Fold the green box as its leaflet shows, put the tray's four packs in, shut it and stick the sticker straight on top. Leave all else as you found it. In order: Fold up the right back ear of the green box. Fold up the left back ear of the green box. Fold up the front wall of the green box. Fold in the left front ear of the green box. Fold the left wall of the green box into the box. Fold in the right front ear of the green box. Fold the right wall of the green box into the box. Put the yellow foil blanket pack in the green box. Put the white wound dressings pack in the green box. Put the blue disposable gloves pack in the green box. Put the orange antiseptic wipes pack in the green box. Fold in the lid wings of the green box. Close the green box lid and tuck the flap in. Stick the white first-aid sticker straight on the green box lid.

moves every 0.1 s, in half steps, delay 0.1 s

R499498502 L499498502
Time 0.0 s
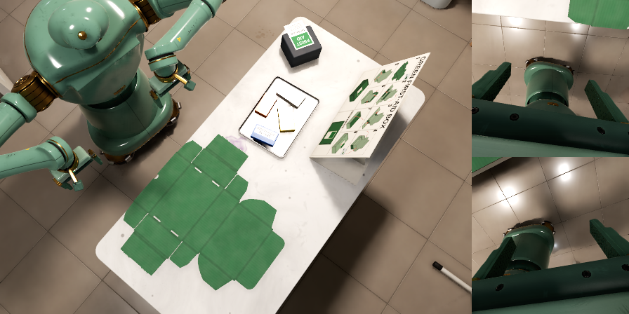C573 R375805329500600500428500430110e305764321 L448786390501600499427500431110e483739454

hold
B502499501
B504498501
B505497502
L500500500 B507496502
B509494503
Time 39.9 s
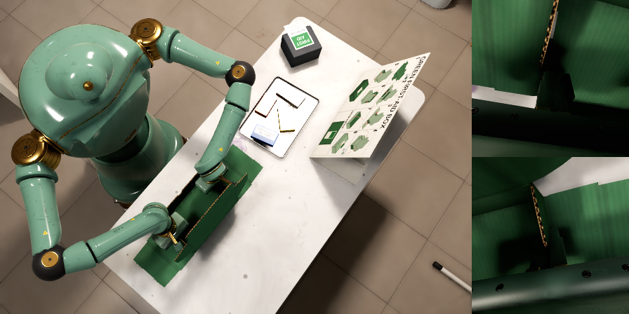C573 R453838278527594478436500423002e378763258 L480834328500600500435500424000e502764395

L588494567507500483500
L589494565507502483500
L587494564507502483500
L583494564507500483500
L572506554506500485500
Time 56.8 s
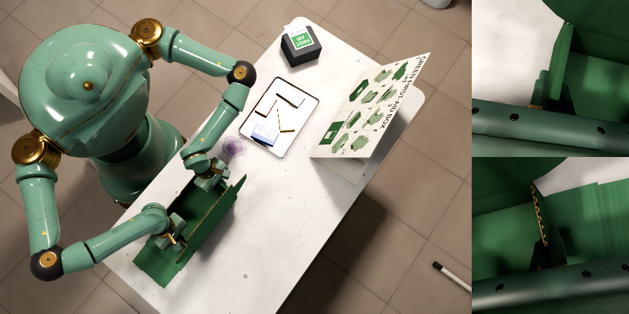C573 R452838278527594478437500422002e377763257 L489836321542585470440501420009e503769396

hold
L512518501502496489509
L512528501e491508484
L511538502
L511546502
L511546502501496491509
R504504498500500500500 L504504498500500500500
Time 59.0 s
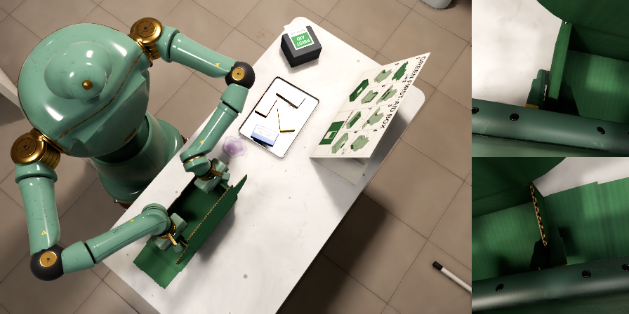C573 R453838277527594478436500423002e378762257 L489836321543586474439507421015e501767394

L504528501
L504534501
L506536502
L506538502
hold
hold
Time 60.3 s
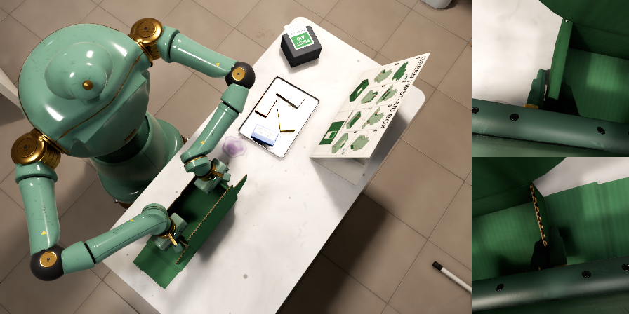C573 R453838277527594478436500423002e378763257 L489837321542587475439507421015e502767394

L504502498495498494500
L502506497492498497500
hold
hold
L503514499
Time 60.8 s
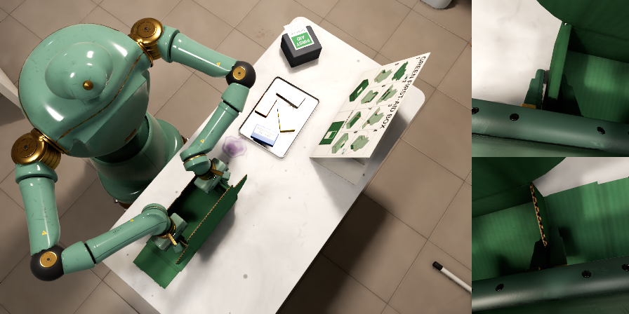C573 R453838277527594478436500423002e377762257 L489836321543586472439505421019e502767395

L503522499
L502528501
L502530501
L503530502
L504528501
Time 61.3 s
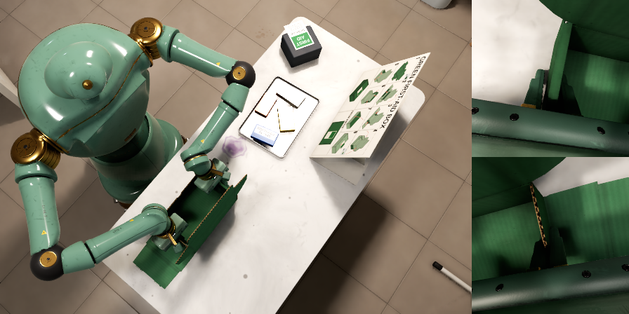C573 R453838277527594478436500423002e378762257 L489837321542587472439504421019e502768395

hold
hold
L504528501499498494497
L506530499
L506530502
L508530503501498491500
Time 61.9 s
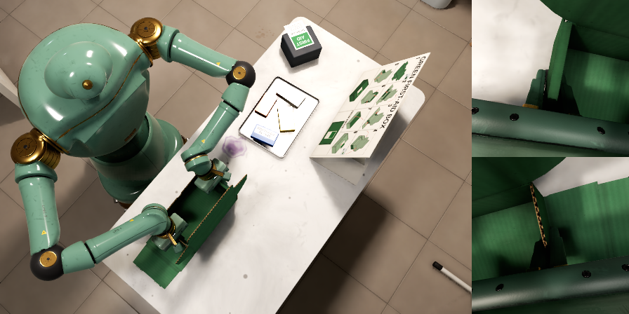C573 R453838277527594478436500423002e378763257 L489837321540587472438503421016e502768395

L508530503502498489500
L508530503503498488500
L509530504503496488500
L509530504503496488500
L509530504503496488500
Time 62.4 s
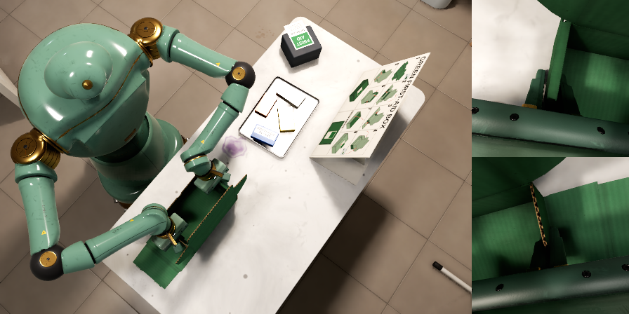C573 R453838277527594478436500423002e378763257 L489837321541587473438506422017e502768395

L509530504505496489500
L511530505506494487500
hold
hold
L509530504
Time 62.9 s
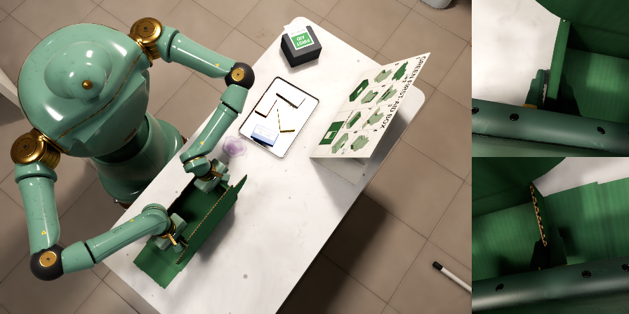C573 R453838277527594478436500423002e378763257 L489837321543587475438509422017e501768394

hold
L509530504502496489500
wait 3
L509530504503494488500
hold
L511530505
L511530505503496488500
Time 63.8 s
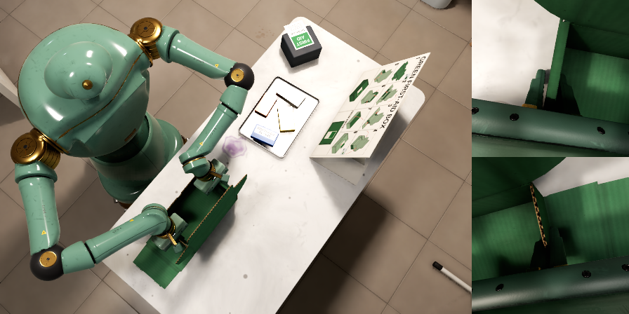C573 R453838277527594478436500423002e378763257 L489837321544587476438510422017e501767393

hold
hold
hold
hold
R500520500499498502509
hold
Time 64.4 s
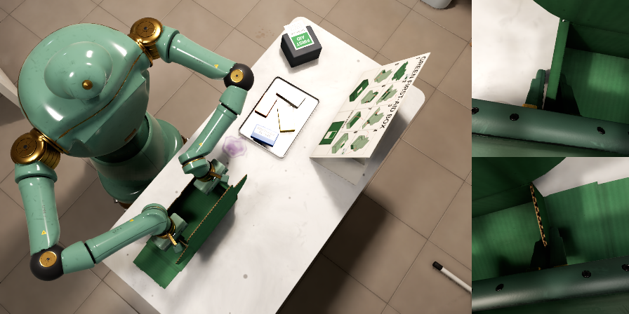C573 R453838277527594478437500423002e378763257 L489837321545587477438512422017e501767393

hold
hold
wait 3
R498520499501500503490 L509530504502496489500
L511530505
L511530505502496489500
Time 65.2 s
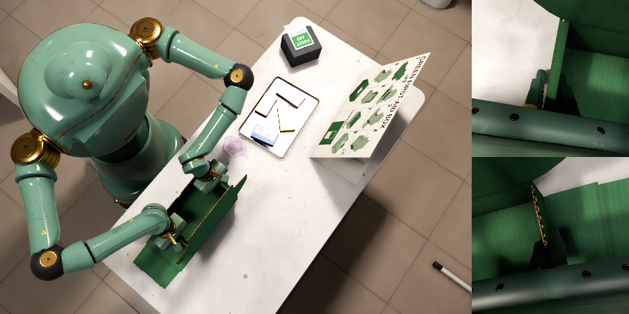C573 R453838277528593477437500422003e378763257 L489837321545586478438512422017e501767392

L511530505503494488500
L511532505505494489500
L513532506505496489500
hold
L512532508506494487500
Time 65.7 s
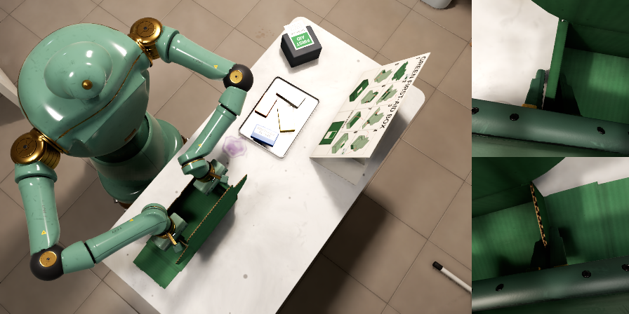C573 R453838277528593478437500423002e378763257 L489837322546586479438514423018e500767392

hold
hold
hold
L511530505497494493491
L508528503492494497491
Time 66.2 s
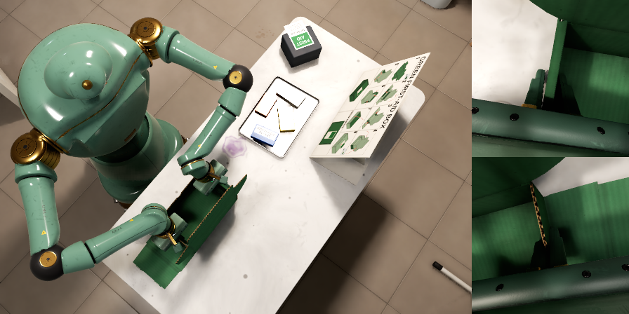C573 R453838277528593478437500423002e378763257 L489837322547586480438515423018e500767391

L507524500488496499492
L506522499490498500493
L507522500493500495493
L509522501498500492494
L508522503502500489495
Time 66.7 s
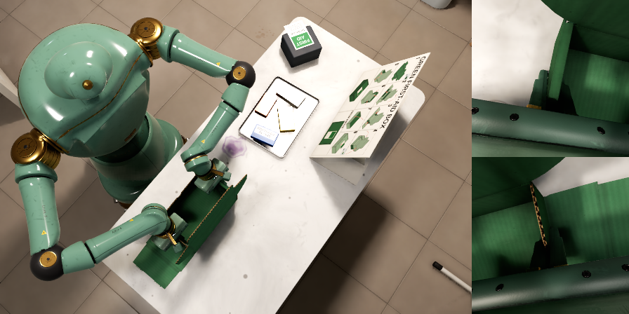C573 R453838277528593478437500423002e377763257 L489837321541587473439503421010e502768396

L509522504503498488495
L509522504503498488495
hold
R501502498500500500500
hold
hold
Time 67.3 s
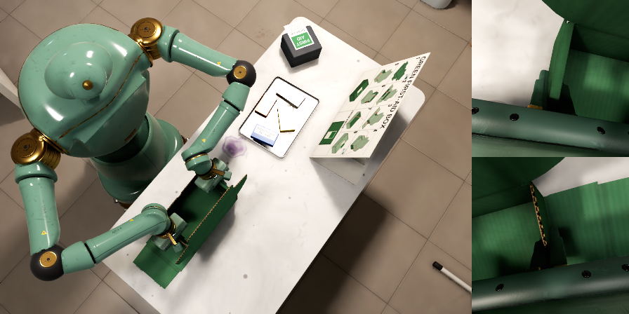C573 R453838277528593478436500423002e377763257 L489837321540587472439502421009e502769396

hold
R503502499500500500522
hold
hold
hold
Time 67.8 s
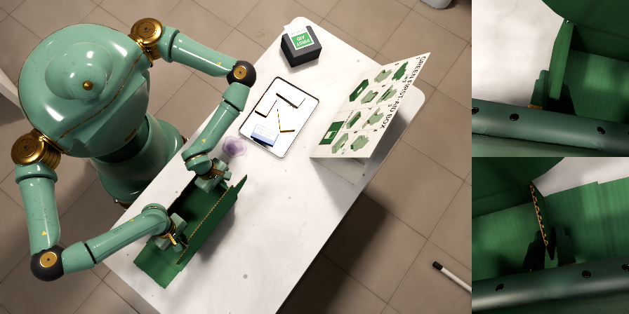C573 R453838277528593478436500423024e378763257 L489837321540587472439502421009e502768396

R501500498
R501472498501498503500
R500436500
R496410502
R490404508
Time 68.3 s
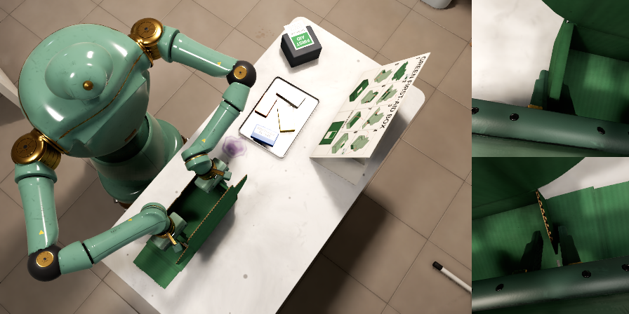C573 R453831277527594478437500422024e377758257 L489837321540587472439502421009e502768396

R463430526506500509500
R430470546511498515500
R409494559514498519500
R404502563515498520476
R408514561515498520500
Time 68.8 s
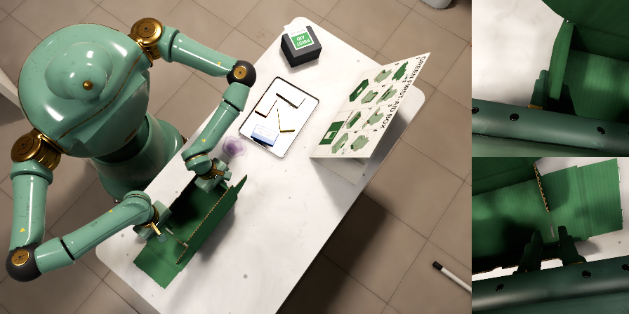C573 R439816286520597484438500421024e368749257 L489837321540587472439502421009e502768396

R417530555514498519500
R444560537510498514500
R475588515
R493590503
R498572499
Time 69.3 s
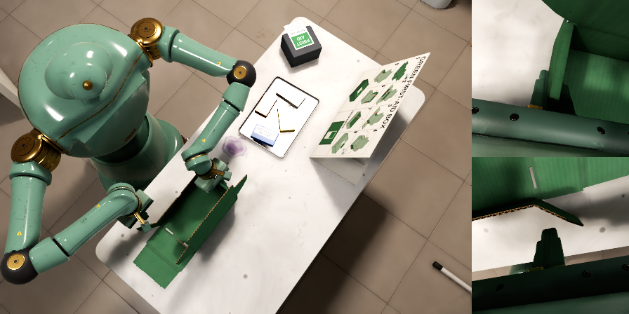C573 R422828297508599493440499420000e364755255 L489837321540587472439502421009e502768396

R497540476
R496516449
R505504436
R519500440
R530500453501500503500
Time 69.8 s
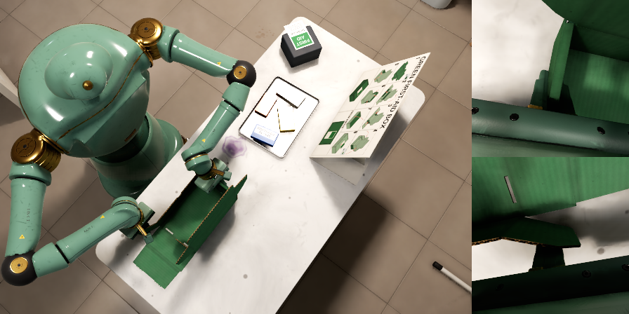C573 R421838289508599494440500420000e360761255 L489837321540587472439502421009e502768396

R536500464502500504500
R541502475502500504500
R543502483502500504500
R551502493504500505500
R557500502504500505500
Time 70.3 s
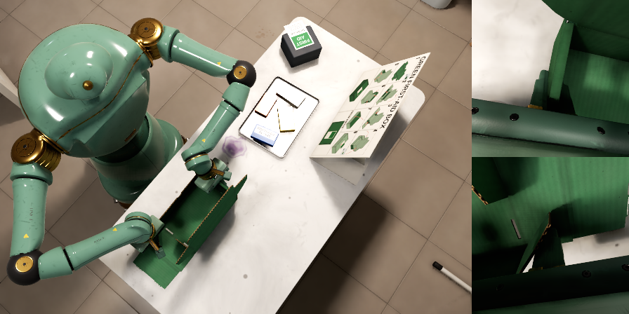C573 R431838280505600496440499420000e365760255 L489837321540587472439502421009e502768396

R556502517504500505500
R550502529505500506500
R540502544504500505500
R532500553502500504500
R515502556
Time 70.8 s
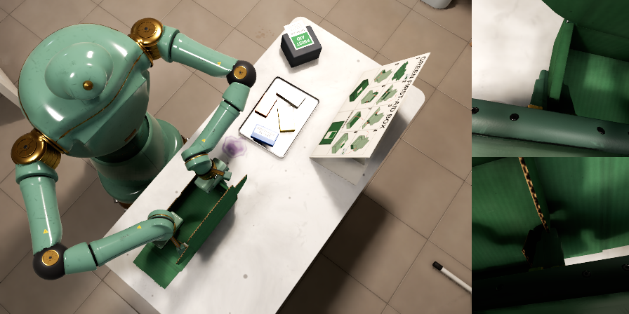C573 R444838286499600500440500420000e381761259 L489837321540587472439502421009e502768396

R503502553
R493500546
R489500534
R491502520
R497502508502500501500
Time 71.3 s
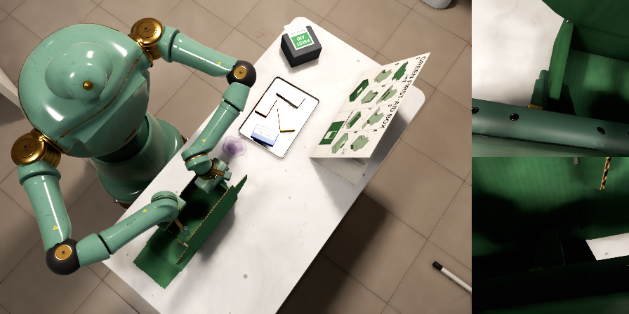C573 R444837299498600500440499420000e388761261 L489837321540587472439502421009e502768396

R498502503
hold
hold
R500502500
R506498477
R514494447
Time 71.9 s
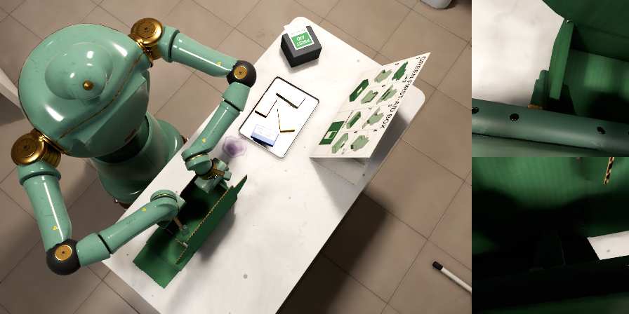C573 R444838299498600501440499420000e388761261 L489837321540587471438502421009e502768396

R505488426498500499500 L509522504
R484486421497500498500
R466486414492500497500
R458490406486498500500
R454492401482498502500
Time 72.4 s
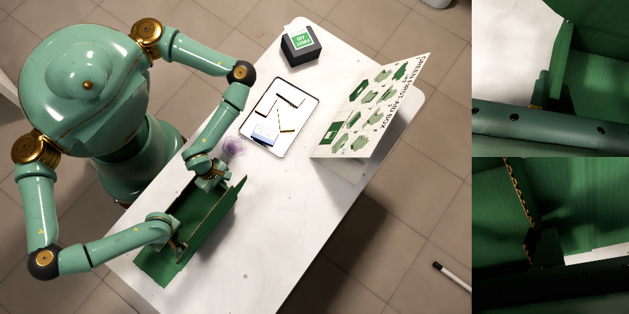C573 R440834279500600497440497420000e378758258 L489837321540587471438502421009e502769396

R454492401480500501500
R454492401480500501500
R455494399481498504500
R460504413483498503500
R468516430486500503500
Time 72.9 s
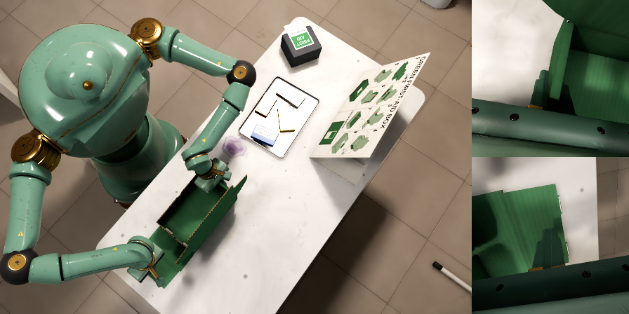C573 R428832253499598480441483421000e362755255 L489837321540587471438502421009e502769396

R480526455490500500500
R492532480
R498528496499500502500
R501522498
hold
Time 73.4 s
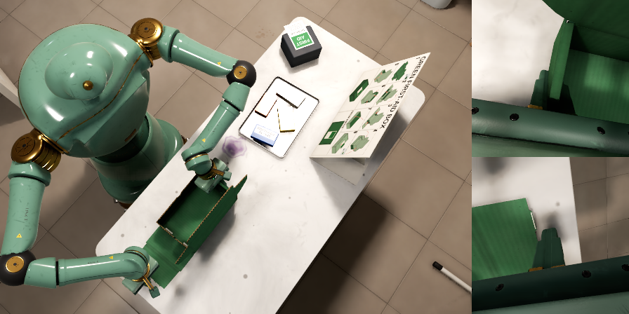C573 R424839245498597475441479422000e359758255 L489837321540587471438502421009e502769396

R501510498
hold
hold
R500506510500502500500
R501502520500504500500
R508502524
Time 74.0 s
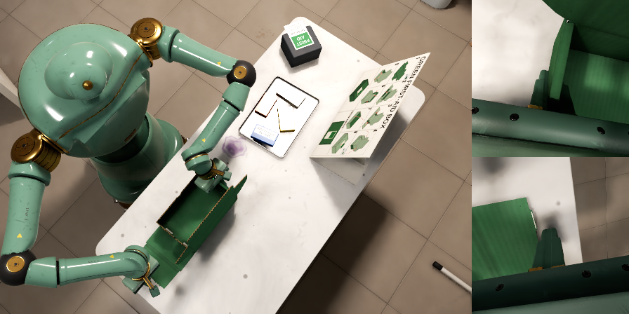C573 R424839246498597474441478423000e359758255 L489837321540587471438502421009e502769396

R511502520
R509502511
hold
R507498507
R505494506504500498500
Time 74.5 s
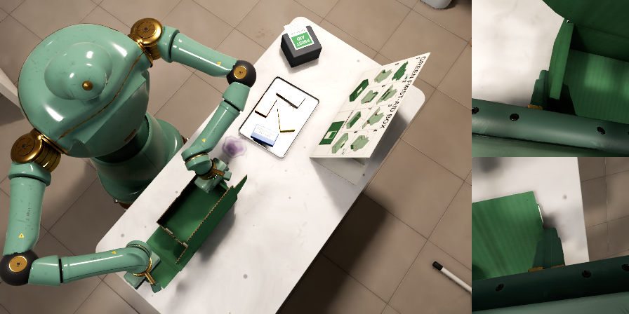C573 R425839248497596474440477423000e361757255 L489837321540587471438502421009e503769396

R507488507509500494500
R506484509515500489500
R508482510523500484500
R508480513529500479500
R511480515531500475500
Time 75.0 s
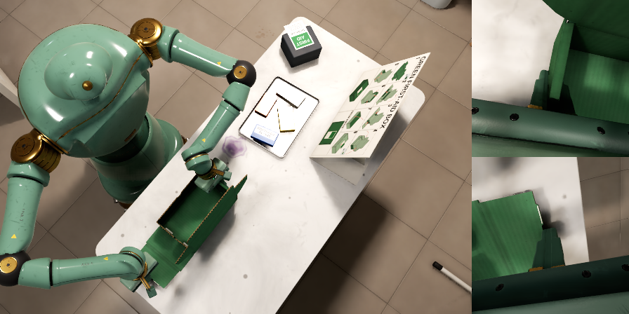C573 R425835249505599485438491422000e356758255 L489837321540587471438502421009e503769397

R511480515531500475500
R513480516533498476500
R515482520533498476500
R518482524531500475500
R521482526530500477500
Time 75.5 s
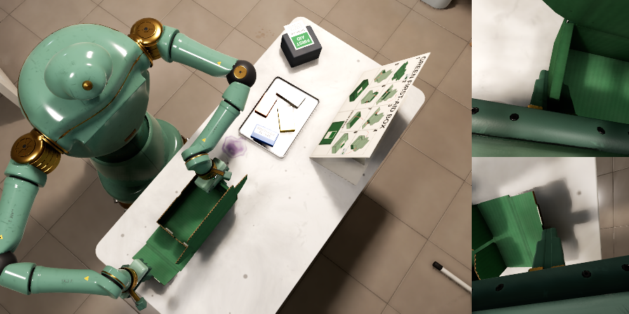C573 R428829251527596512440527424000e344761255 L489837321540587471438502421009e503769397

R522484527519500486500
R522484525
R524490529502500497500
R524502529501500498500
R524512529496500502500e527492496
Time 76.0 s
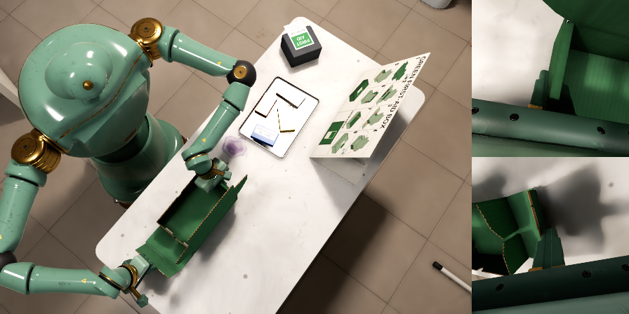C573 R433825258535591522443540428000e343763255 L489837321540587471438502421009e502769397

R522518527490500508500
R513530513483500515500
R499542497475500522500
R492550487469500525500
R490548486469500525500
